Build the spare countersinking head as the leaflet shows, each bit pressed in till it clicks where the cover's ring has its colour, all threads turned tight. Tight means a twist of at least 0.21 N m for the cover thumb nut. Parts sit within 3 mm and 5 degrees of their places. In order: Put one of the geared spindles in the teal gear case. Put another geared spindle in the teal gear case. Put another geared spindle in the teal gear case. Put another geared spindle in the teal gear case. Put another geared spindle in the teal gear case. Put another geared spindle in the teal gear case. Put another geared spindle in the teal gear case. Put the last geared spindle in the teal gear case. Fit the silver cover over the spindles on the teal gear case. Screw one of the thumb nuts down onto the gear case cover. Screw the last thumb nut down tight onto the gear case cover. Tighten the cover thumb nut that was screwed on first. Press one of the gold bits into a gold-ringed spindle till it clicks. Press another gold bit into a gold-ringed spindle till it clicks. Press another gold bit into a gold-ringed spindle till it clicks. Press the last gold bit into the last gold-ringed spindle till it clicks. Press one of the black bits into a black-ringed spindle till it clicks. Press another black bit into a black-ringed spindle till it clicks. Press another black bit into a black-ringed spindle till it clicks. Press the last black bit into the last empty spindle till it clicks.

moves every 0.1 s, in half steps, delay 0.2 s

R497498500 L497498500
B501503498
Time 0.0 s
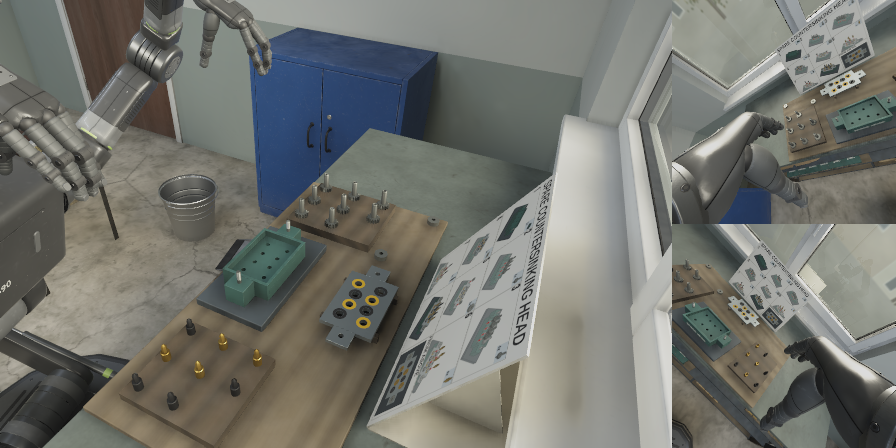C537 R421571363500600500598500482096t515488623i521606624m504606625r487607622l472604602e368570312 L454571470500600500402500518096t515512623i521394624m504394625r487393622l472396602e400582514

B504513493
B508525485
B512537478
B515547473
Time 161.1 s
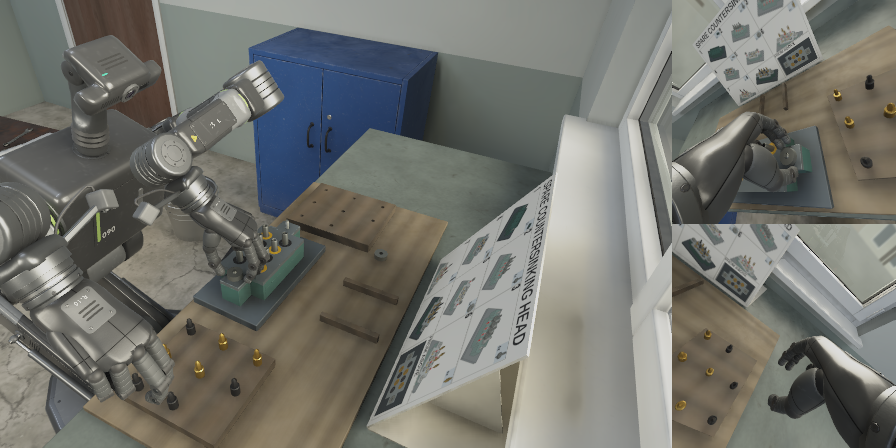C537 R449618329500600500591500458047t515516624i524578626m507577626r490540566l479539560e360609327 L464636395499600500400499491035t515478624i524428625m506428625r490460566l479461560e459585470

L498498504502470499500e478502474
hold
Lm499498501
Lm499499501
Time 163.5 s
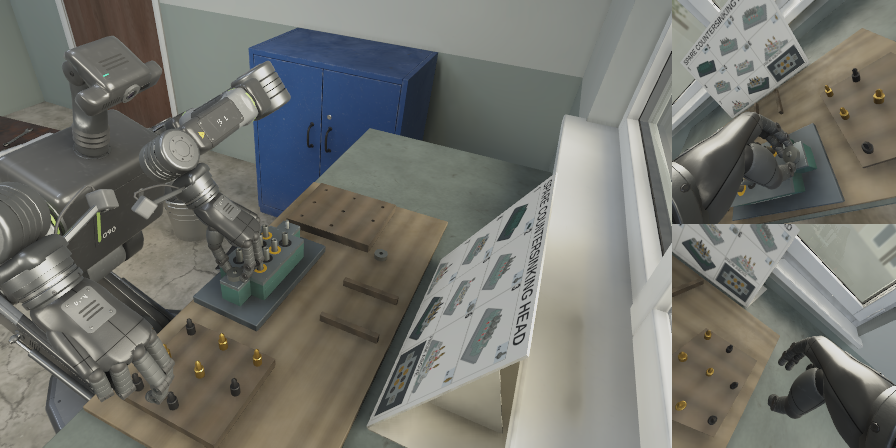C537 R449618329500600500591500458047t515516624i524578626m507577626r490540566l479539560e360609327 L464636396500600501409500541014t515471624i524437626m505447623r491460558l479460553e467588481

Lm501504498
hold
Lt502475491m500503498r500499499l500499499
Lt500488497i498510497m500502499
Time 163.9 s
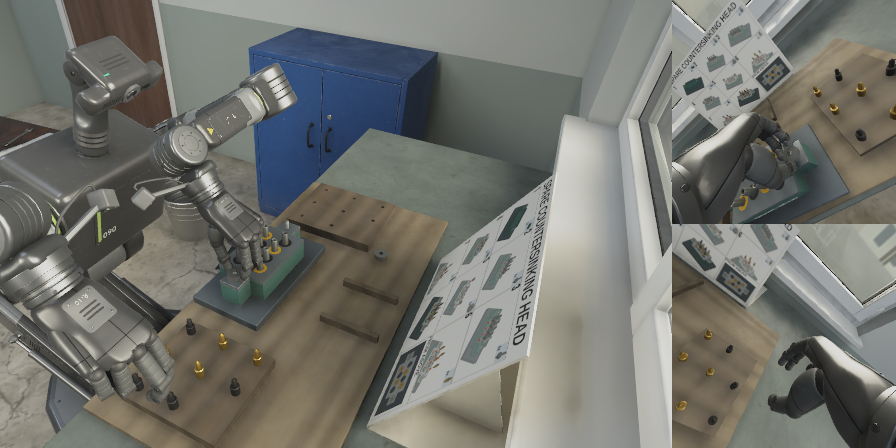C537 R449618329500600500591500458047t515516624i524578626m507577626r490540566l479539560e360609327 L464636397501600500411501545013t516471624i525437626m506449623r490458557l478459551e468589483

Lt499500500i499500500m499500500r500501500l500500501
L493496497t500501500i500499500m500499500r500501501l500501501
Lt500501500i500498500m500498500
Lt500502500i500498500m500498500
Lt500503500i500497500m500497500
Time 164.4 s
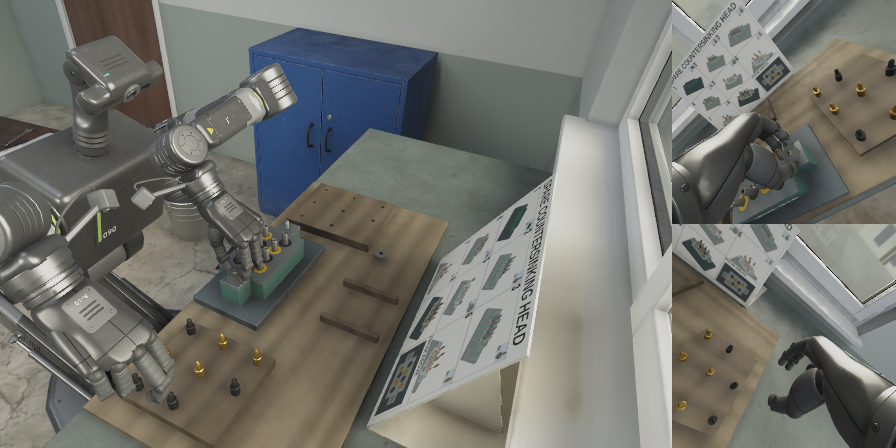C537 R449618329500600500591500458047t515516624i524578626m507577626r490540566l479539560e360609327 L464636396501600500411501545017t516472624i525434626m505447623r490459557l478459552e468589483

Lt500508500i499493499m500482501r500500503l501500502
Lt500506500m501478501l500500503
L498496497t499503500i499496499m502476501l500501503
Li500499500m501492501r500499504l501502503
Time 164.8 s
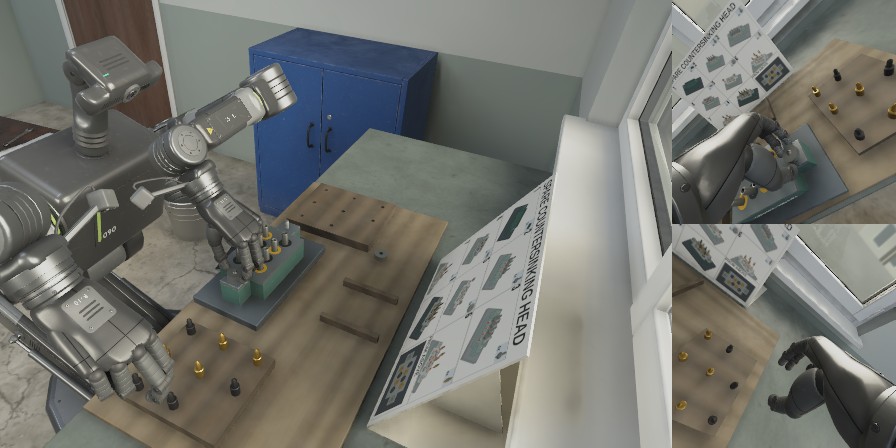C537 R449618329500600500591500458047t515516624i524578626m507577626r490540566l479539560e360609327 L464636396501600500411501546033t516479624i524428626m505433624r490459560l478459554e468589482

Lm501501501l501502503
L500498503m500505501r500500504l501501503
Li500501500
L498498497
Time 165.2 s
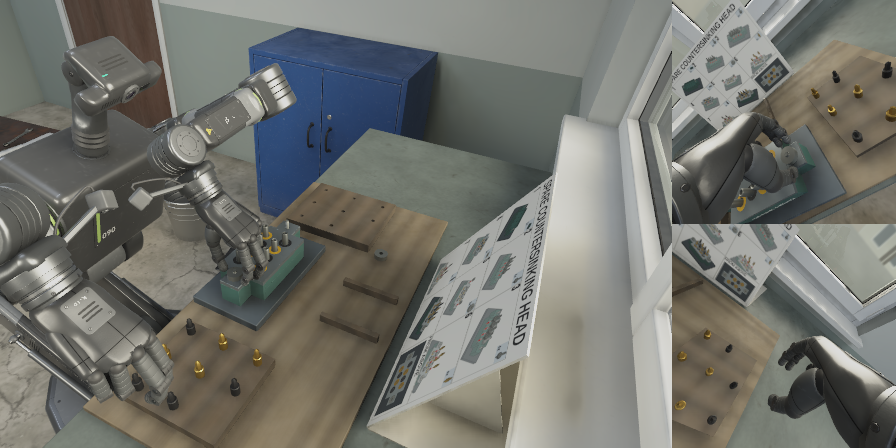C537 R449618329500600500591500458047t515516624i524578626m507577626r490540566l479539560e360609327 L464636396500600500411500545037t515479624i524427626m507426625r490459564l479462558e468589482

Lr500500502l500499501
hold
hold
L498498504t500497500i500504500m500503500
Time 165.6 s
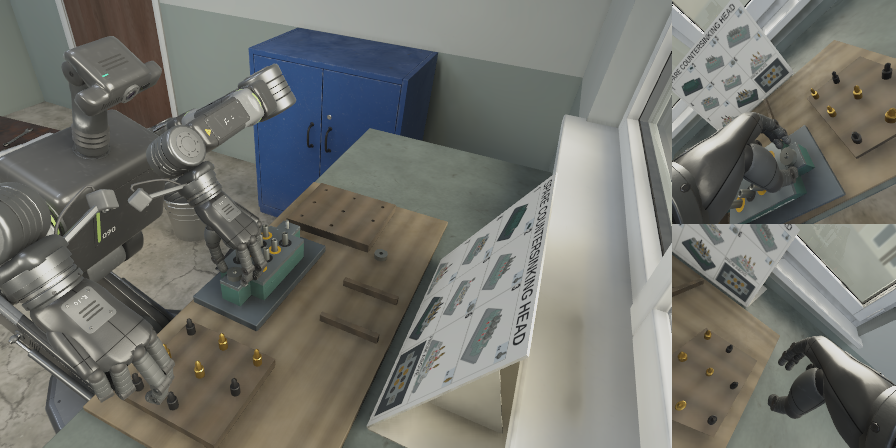C537 R449618329500600500591500458047t515516624i524578626m507577626r490540566l479539560e360609327 L464636395500600500411500545036t515479624i524428626m506427625r490459566l479461559e468589482

Lt500496500i500506500m500505500
Lt500496500m500505500r500501500
L500498503t500496500i500506500m500505500
Lt500496500i500506500m500505500
L500498503500504500500i500506500m500505500
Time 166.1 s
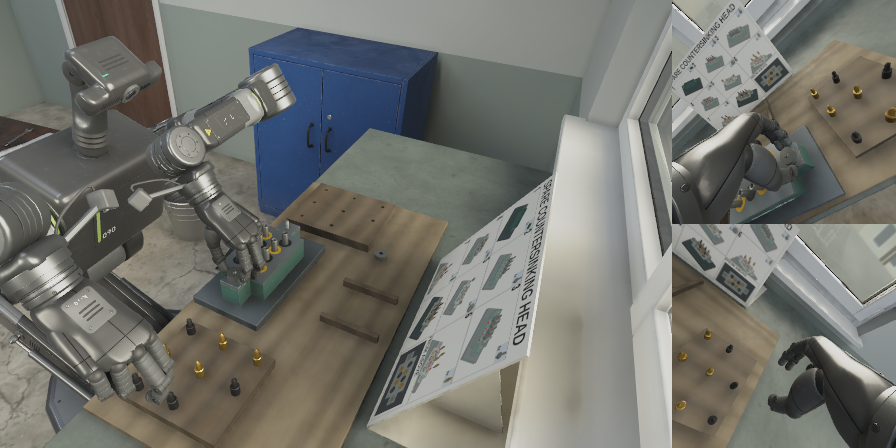C537 R449618329500600500591500458047t515516624i524578626m507577626r490540566l479539560e360609327 L464636395500600500411500545027t515475624i524433626m506432625r490460566l479461559e468589482

L500498503500520500500t500501500i500501500m500505500e509504516
L498498504500534500500m500505500
L498498504498528501500t500494499i499506498m500502499
Lt501483496i498511497m500506497r500500497l500500498
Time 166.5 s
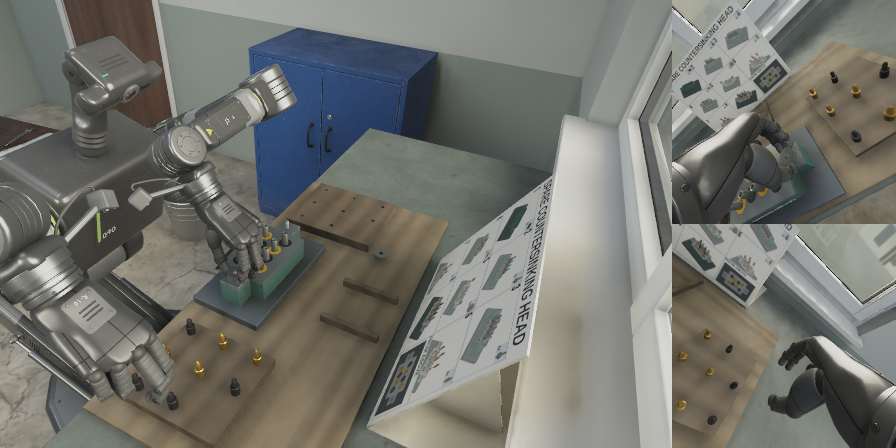C537 R449618329500600500591500458047t515516624i524578626m507577626r490540566l479539560e360609327 L464636395501600500415500552023t515474624i524436626m506437626r490460566l479461559e469589484

Lt502475492i497516495m499510495
Lt503472490i497517494m499512494r500500497l501500497
Li497518494m499513494r500500497
L500498503500508500500r500500497l501499498
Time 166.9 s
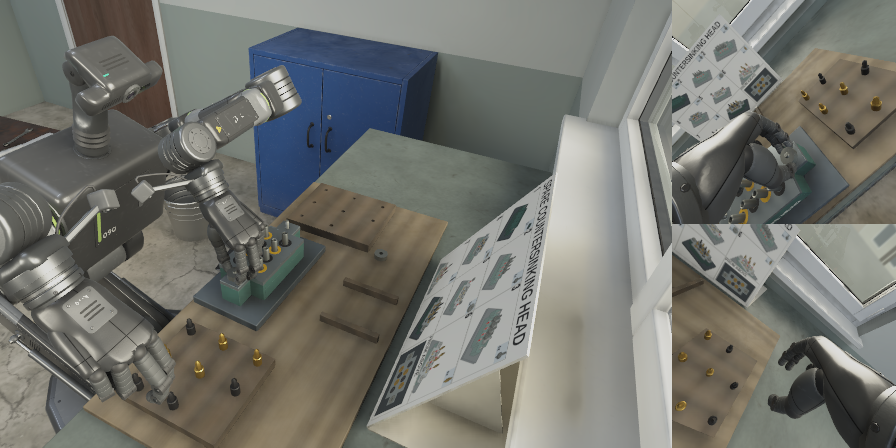C537 R449618329500600500591500458047t515516624i524578626m507577626r490540566l479539560e360609327 L464636395500600500420500559019t515471624i524437626m506439625r490460564l478461557e470590486

L500498503500522500500r500500497l501499498
L500498503500524500500r500500497l500500498
L500496503500514500500m501511495l500500498
Lt501473490r500499497l500500498
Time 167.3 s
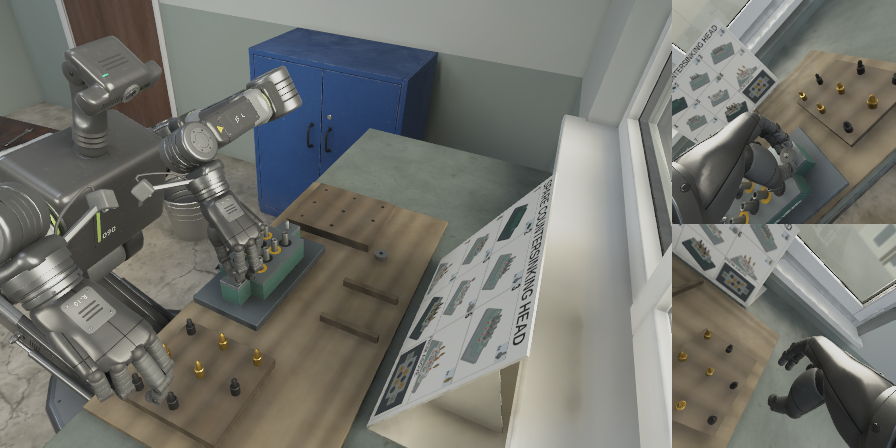C537 R449618329500600500591500458047t515516624i524578626m507577626r490540566l479539560e360609327 L464636395500600500425500566018t516471624i524437626m505440625r490460561l479460555e472592488

hold
L497498502l500499498
L497498502500504500500
L497498502500516500500t500473490r499499499
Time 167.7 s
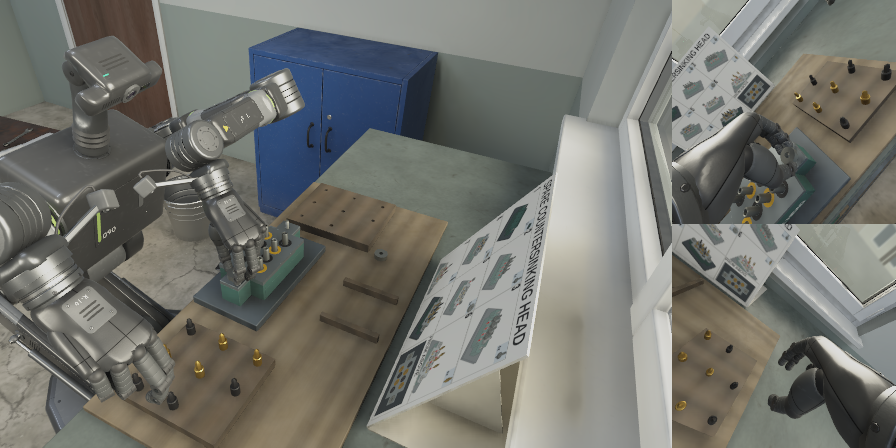C537 R449618329500600500591500458047t515516624i524578626m507577626r490540566l479539560e360609327 L464636395500600500427500569018t517471624i524437626m506440625r490459557l479460552e472592488

L497498502500526500500
L497498502500522500500
Lt498473490m500510496r500498499l500499500
hold
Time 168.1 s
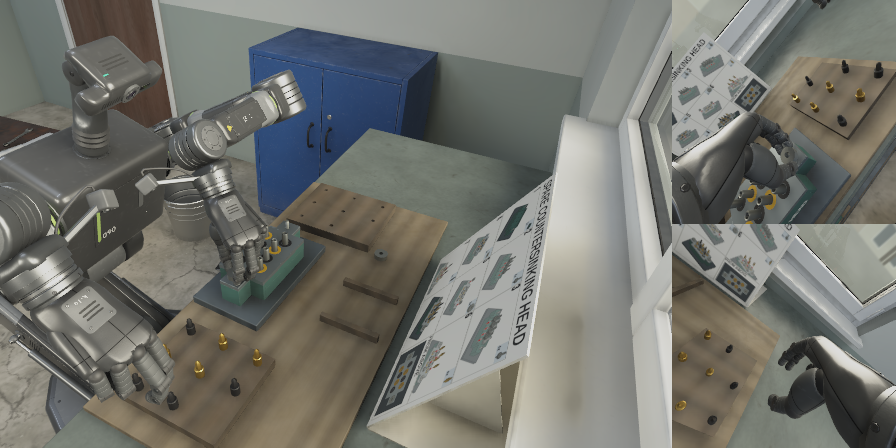C537 R449618329500600500591500458047t515516624i524578626m507577626r490540566l479539560e360609327 L464636395500600500435500576018t518471624i524437626m506440624r490459557l478459551e474594490

Lt496473489
hold
L496498501500508500500
L496498501500522500500t495473490
L496498501498526501500
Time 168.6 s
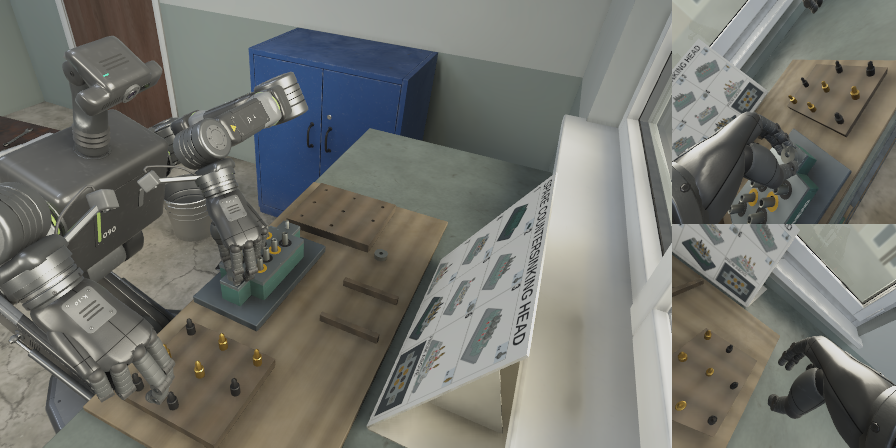C537 R449618329500600500591500458047t515516624i524578626m507577626r490540566l479539560e360609327 L464636395500600500436500577018t519471624i524437626m506440625r490457556l478458551e474595490

hold
Lt493473490m500509496
hold
hold
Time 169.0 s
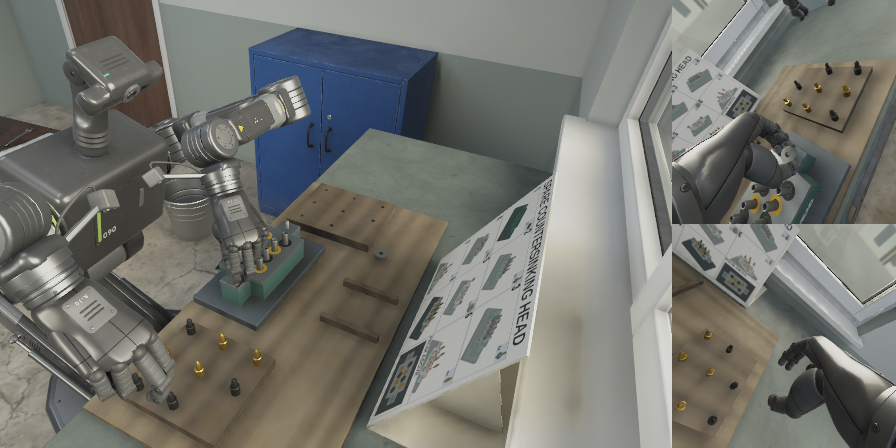C537 R449618329500600500591500458047t515516624i524578626m507577626r490540566l479539560e360609327 L464636395500600500445500584018t519471624i524437626m505440625r490457556l478458551e476597491

L496498501500506500500t494464483i497523490m500513493e500498503
L496498501500512500500t495462482i496524490m500514493
L496498501500518500500t494461481m500515493
L496496501500522500500
L497498502500518500500i499526489m501515492
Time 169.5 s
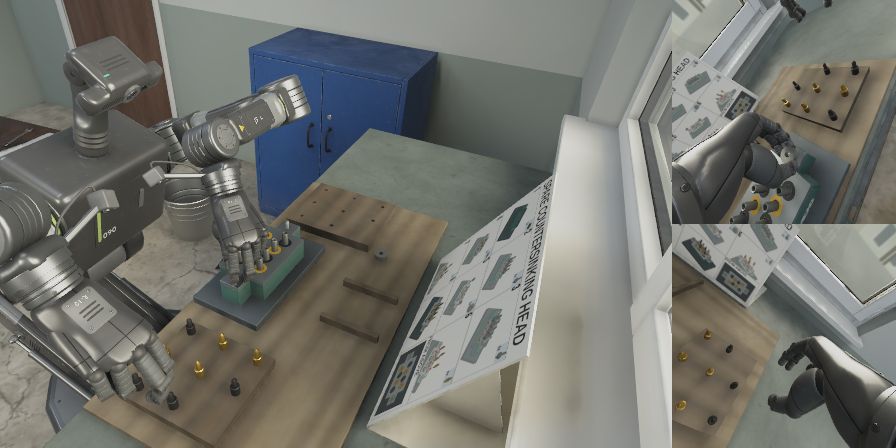C537 R449618329500600500591500458047t515516624i524578626m507577626r490540566l479539560e360609327 L464636395500600500449500586017t519470624i523437626m505441625r490457556l478458551e476597492

Lt496462481m501518490
hold
hold
L505496506500524500500t495462481i503526489m499519491
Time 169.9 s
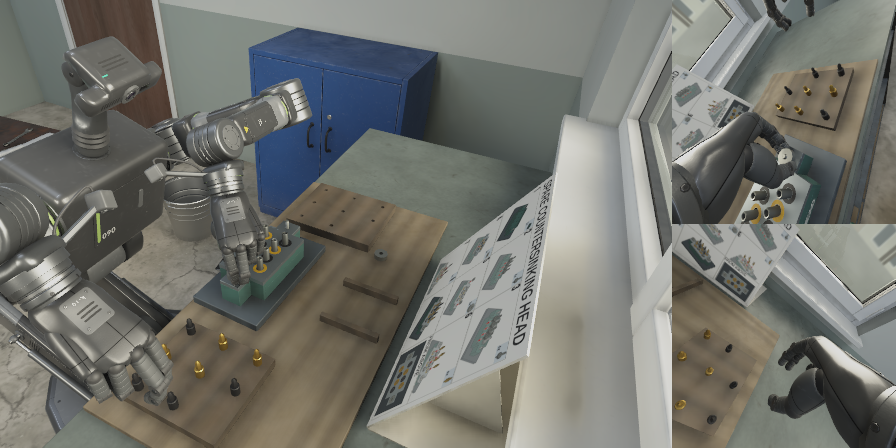C537 R449618329500600500591500458047t515516624i524578626m507577626r490540566l479539560e360609327 L463636394500600500457500590018t516471624i516437626m505438625r490457556l478458551e477599492

L505496506500542500500
L505498506500538500500i501524490
Li496514494m502521490
hold
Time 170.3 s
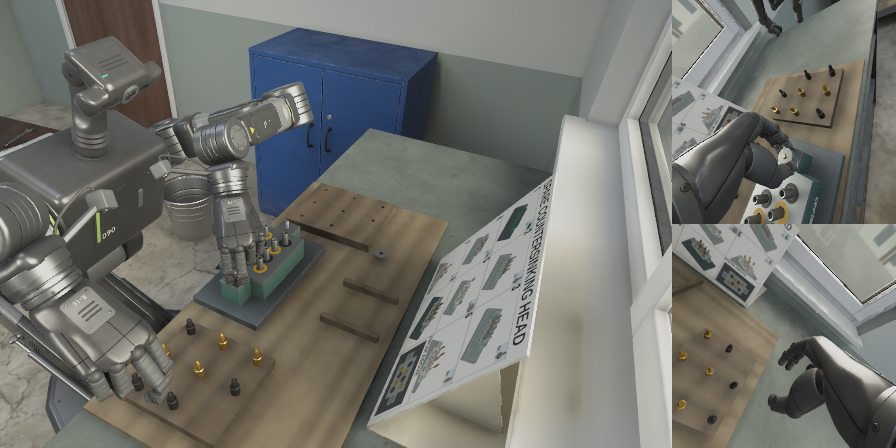C537 R449618329500600500591500458047t515516624i524578626m507577626r490540566l479539560e360609327 L462636395500600500475500597013t517469624i526444624m503438626r490457556l478458551e479603494

Lt493464482m500523488
Lt495464482m493521489
L514496505t496481493i499506498m496511496
Lt501500500i500499500m501500500
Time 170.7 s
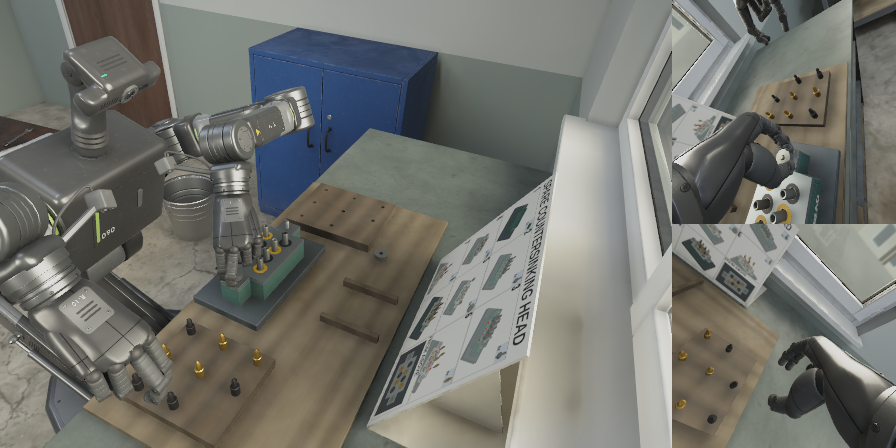C537 R449618329500600500591500458047t515516624i524578626m507577626r490540566l479539560e360609327 L462636395500600500477500597014t514469623i523445624m512436626r490457556l478458551e479603494

Lt501501500i500498500m502500500
Lt500501500i500498500m501499500
L509496506t498501499i500499499m500499499
Lt498501499i499499499m500498499
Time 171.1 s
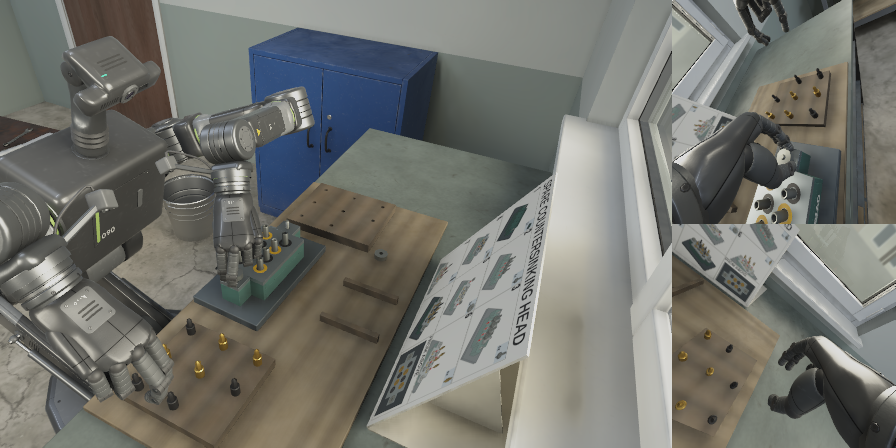C537 R449618329500600500591500458047t515516624i524578626m507577626r490540566l479539560e361609327 L462636395499600500477500597019t517472624i524441625m512434627r490457556l478458551e479603494

Lt498507500i500491500m499493499r500502503l501502502
Lt499510500i499486500m497491499r500503504l500501503
Li499486500m496494499r500501505l501502505
Lt500502501i499493501m496499500r500501503l500501504
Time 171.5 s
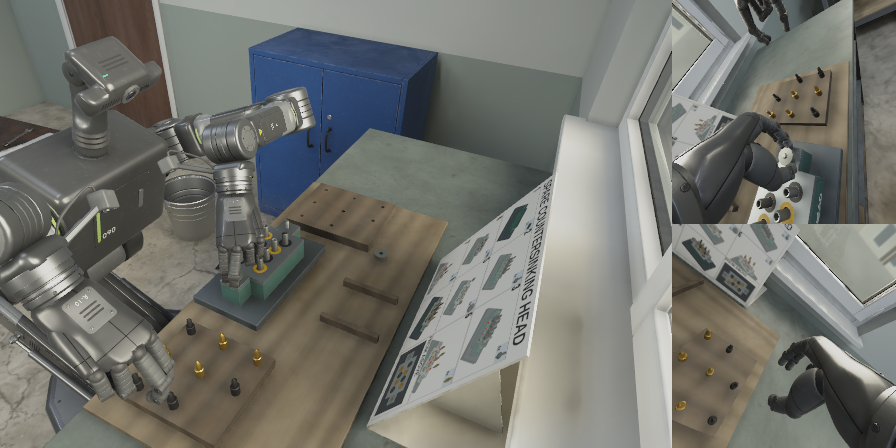C537 R449618329500600500591500458047t515516624i524578626m507577626r490540566l479539560e360609327 L464636395500600500477500597034t515478624i524432625m511427625r490459558l478459553e479603494

Li500500501r500500502
Lm498502500r500500502l500500502
Lm499501500r500500502
L500496503r500500502l500500502
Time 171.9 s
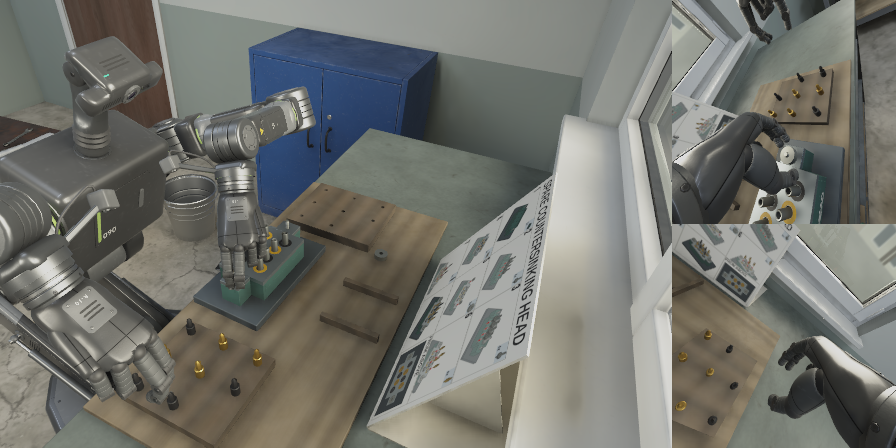C537 R449618329500600500591500458047t515516624i524578626m507577626r490540566l479539560e360609327 L464636395500600500477500597040t515481625i523425626m507426625r490460562l478460557e479603494

Lr500500502
Lr500500502
Lr500500502l501500501
hold
Ll501501501
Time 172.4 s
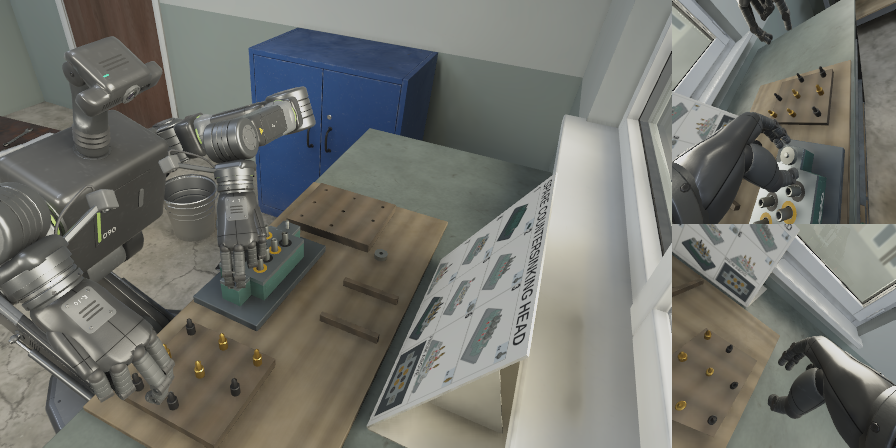C537 R449618329500600500591500458047t515516624i524578626m507577626r490540566l479539560e360609327 L464636395500600500477500597039t515480625i524426626m507426625r490460566l479461560e479603494

Lt500502500i500498500m500498500
L500496503t500504500i500496500m500496500
L500488503
L501470504
L505454506500498500500
L525458517500486500500e493478510
L549474526500472500500e496482525
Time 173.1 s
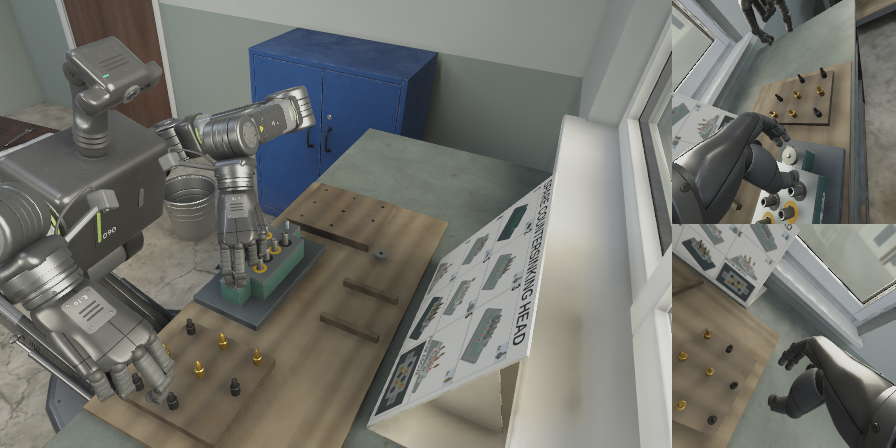C537 R449618329500600500591500458047t515516624i524578626m507577626r490540566l479539560e360609327 L464633395500600500477500597046t514484625i524423626m507423625r490460566l479461560e478601494

L566488536500464500500e498484531
L573496539500460500500
L570496538499460498500
L570498538499460498500
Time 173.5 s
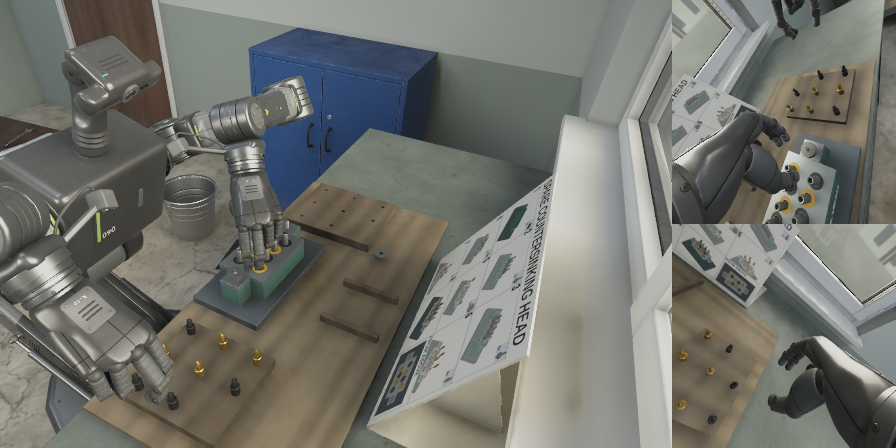C537 R449618329500600500591500458047t515516624i524578626m507577626r490540566l479539560e360609327 L474628400500600500459499591046t514484625i524423626m507423625r490460566l479461560e477598499

L571498540500460500500
L571498540500460500500
L570498538500460500500
L570498538502460499500e495490511
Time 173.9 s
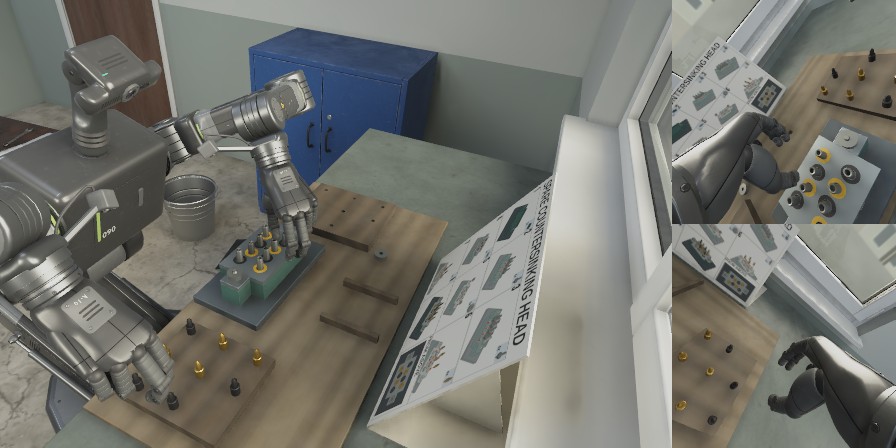C537 R449618329500600500591500458047t515516624i524578626m507577626r490540566l479539560e360609327 L488628408499600500436500577046t514484625i524423626m507423625r490460566l479461560e478598505

L570498538502460499500
L571496540499460498500
L571498540499462498500
L573498539500460500500
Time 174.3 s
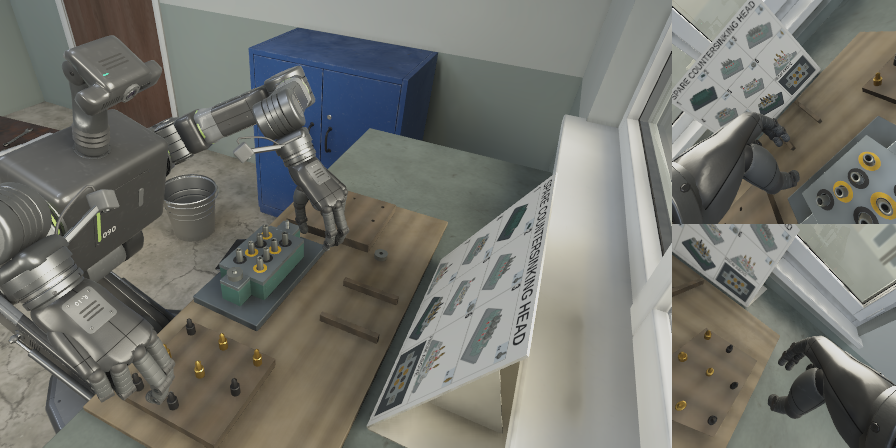C537 R449618329500600500591500458047t515516624i524578626m507577626r490540566l479539560e360609327 L502628415500600500418500557046t514484625i524423626m507423625r490460566l479461560e477596507

L570500538500460500500
L569500537500460500500
L566504536502462499500
L561510533502462499500e499502486
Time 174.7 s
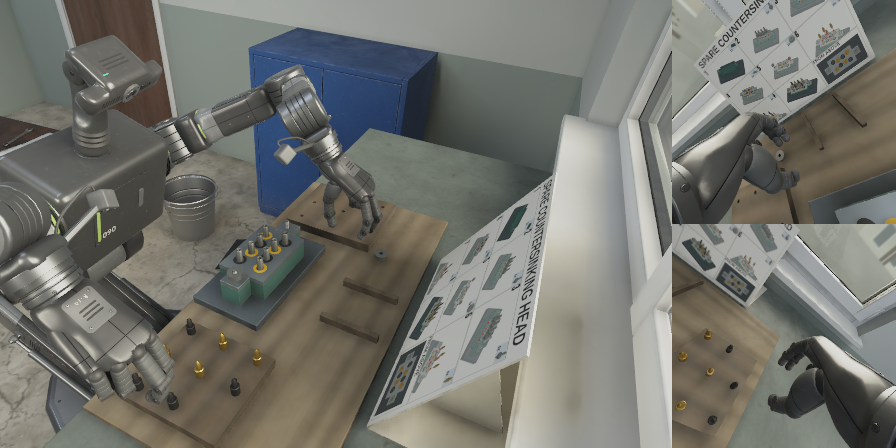C537 R449618329500600500591500458047t515516624i524578626m507577626r490540566l479539560e360609327 L516628422499600499405500533046t514484625i524423626m507423625r490460566l479461560e477597507

L551524530502466499500e501504487
L544538527499470498500
L534560520499482498500
L523574515
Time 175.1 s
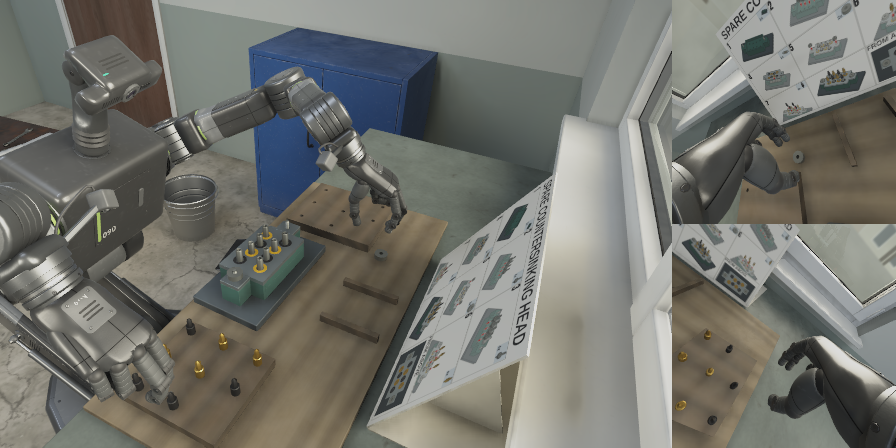C537 R449618329500600500591500458047t515516624i524578626m507577626r490540566l479539560e360609327 L528633429500600500400500506046t514484625i524423626m507423625r490460566l479461560e478598505

L511570509
L504552505500500500500
L497528502
hold
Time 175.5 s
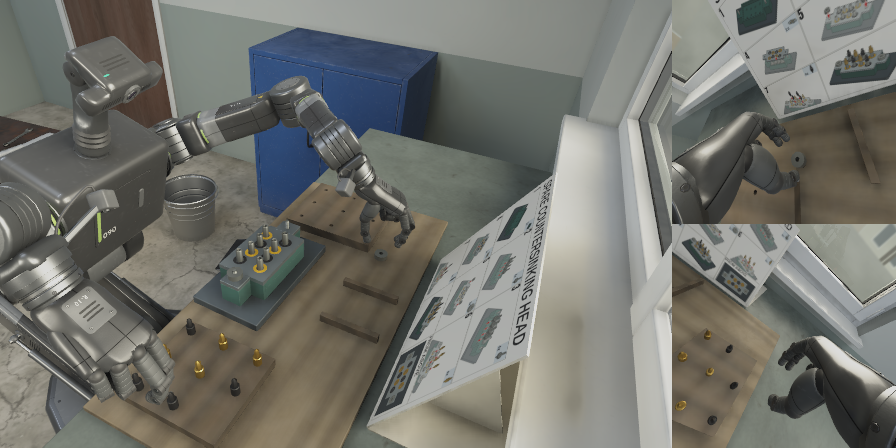C537 R449618329500600500591500458047t515516624i524578626m507577626r490540566l479539560e360609327 L532646430500600500400500503046t514484625i524423626m507423625r490460566l479461560e481604507

hold
hold
L502506503t501495500i500503500m500503500
L502516503t501493500i500506500m500505500e502504496
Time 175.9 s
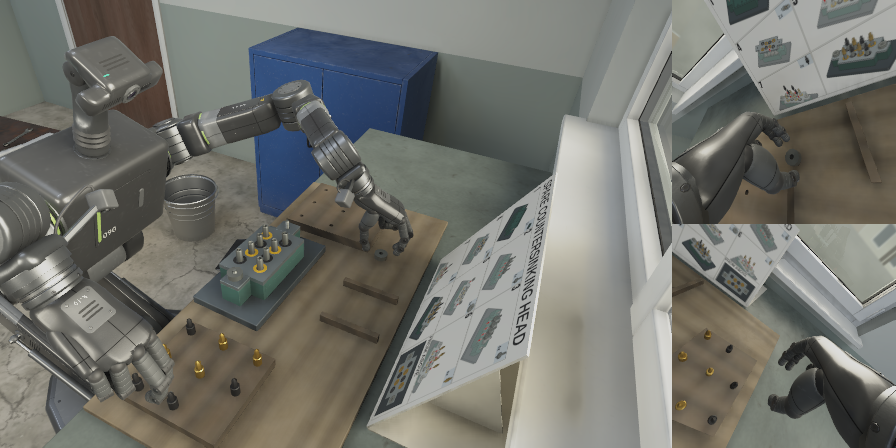C537 R449618329500600500591500458047t515516624i524578626m507577626r490540566l479539560e360609327 L531648430500600500400500503046t514484625i524423626m507423625r490460566l479461560e481605507

L502522503m500505500e501506502
L500518503t500495500i500506500m500505500
L500510503t500495500i500506500m500505500
Lt500495500i500506500m500505500
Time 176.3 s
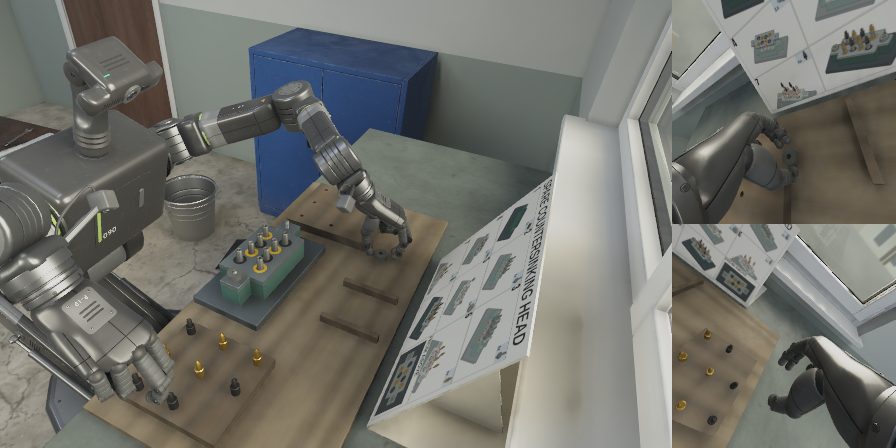C537 R449618329500600500591500458047t515516624i524578626m507577626r490540566l479539560e360609327 L532651431500600500400500503034t515477625i524429626m507428625r490460566l479461560e481606507

Lt500495500i500506500m500505500
Lt500494500i500506500m500505500
Lt500497500i500506500m500505500
Lt500500499i500501499m500505500
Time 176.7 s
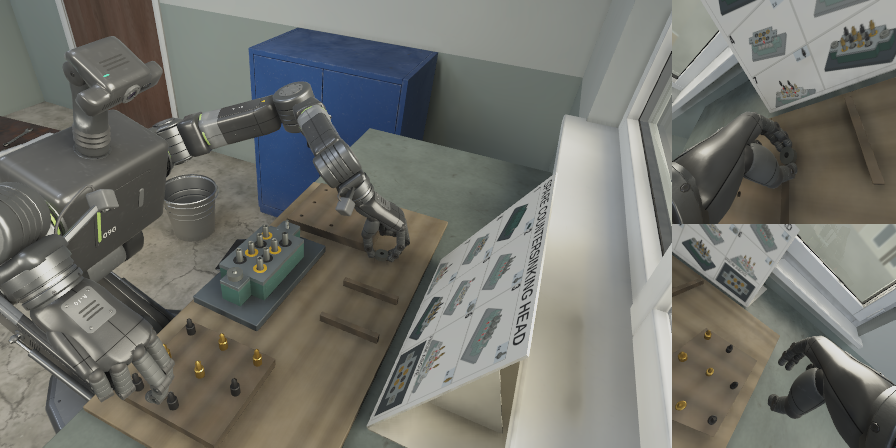C537 R449618329500600500591500458047t515516624i524578626m507577626r490540566l479539560e360609327 L532652431500600500400500503023t515473625i524435626m506434625r490460566l479461560e481606507

Lm500505500
Lt500493499i499505499m500501500
Lt500488498i499507499m500501499r500500498l500500498
L497494502t500490499i500506500r500500497l500500497
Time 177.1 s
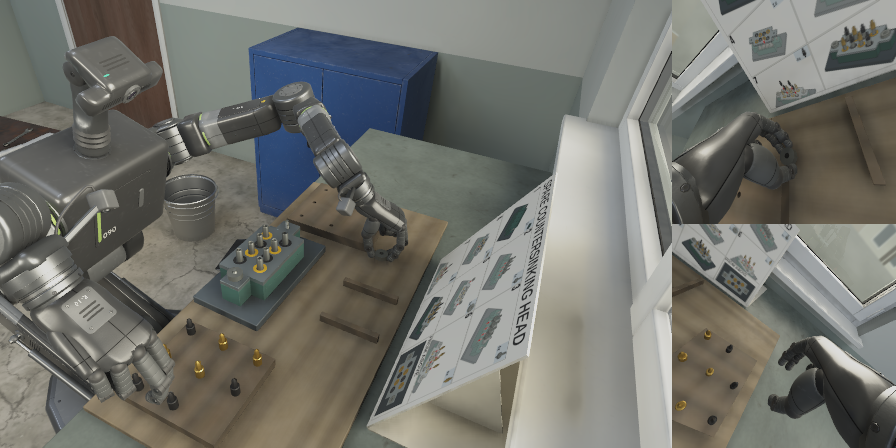C537 R449618329500600500591500458047t515516624i524578626m507577626r490540566l479539560e360609327 L532652431500600500400500503022t515474625i524436625m507438626r490460566l479461560e481606507

L500478503t501491498i500505499
L500456503t502492498i499506498m500503498r500500497l501500497
L497428502500496500500r500500497
L490410503500492500500
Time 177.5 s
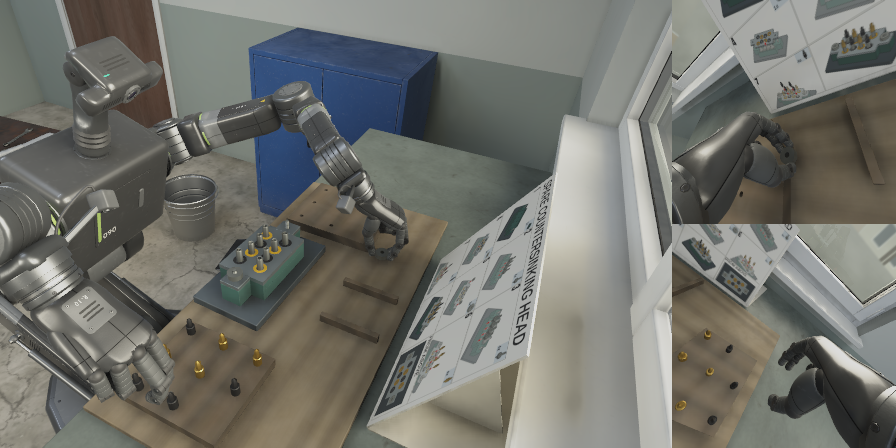C537 R449618329500600500591500458047t515516624i524578626m507577626r490540566l479539560e360609327 L532649431500600500400500503020t514472625i525437626m507437625r490460563l479461557e481605507

L470406502500486500500r500499498l500499499e477450482
L445416506500484500500l500499499
L419440507500484500500t502491498
L403466509500486500500r499499499l500499499
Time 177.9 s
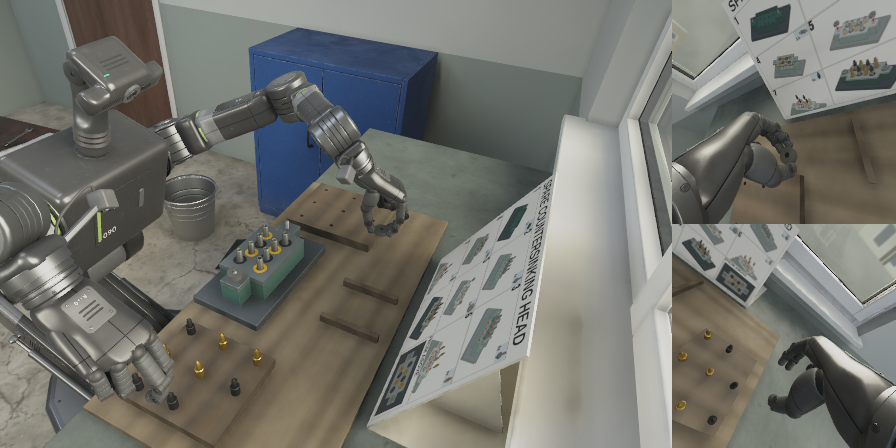C537 R449618329500600500591500458047t515516624i524578626m507577626r490540566l479539560e360609327 L525630431500600500400500494020t515472625i524437626m507438625r490459560l479460555e477596505

L394488510500488500500t502490498i499507499r499499498l500499499
L391494510500488500500i499507498l500499498e486476508
L388498509501488502500e481470501
L390498508501488502500e472456498
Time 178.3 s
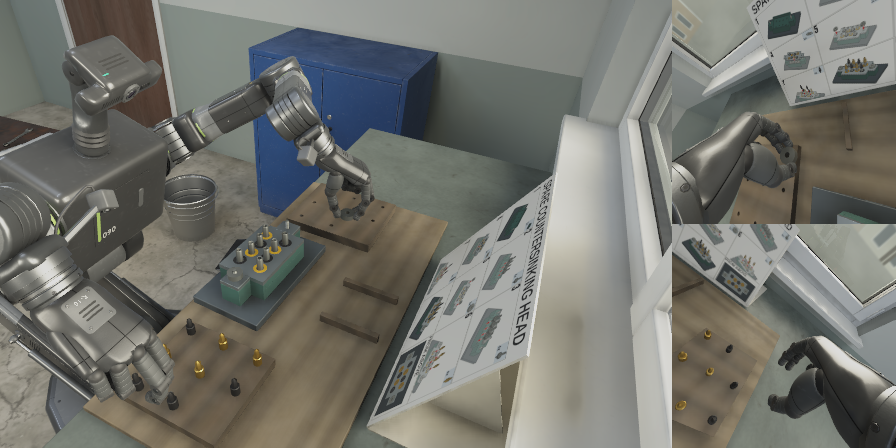C537 R449618329500600500591500458047t515516624i524578626m507577626r490540566l479539560e360609327 L507628432500600499401500486020t515472625i525437626m507437625r490458559l478459553e474591507

L397500508501488502500e471458494
L410502509501490502500e479470491
L439512507501494502500e493490493
L465520506e500500493
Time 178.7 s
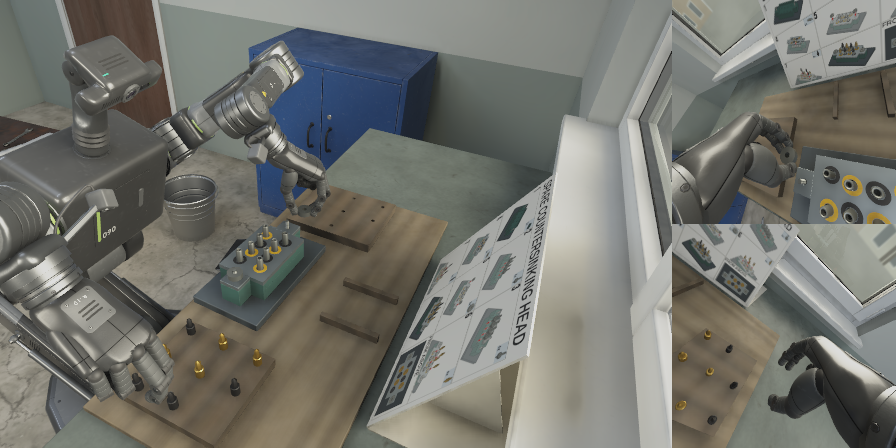C537 R449618329500600500591500458047t515516624i524578626m507577626r490540566l479539560e360609327 L487628433501600500402501478020t515472625i525437626m507438625r490458558l478459552e469583507

L485518503
hold
hold
hold
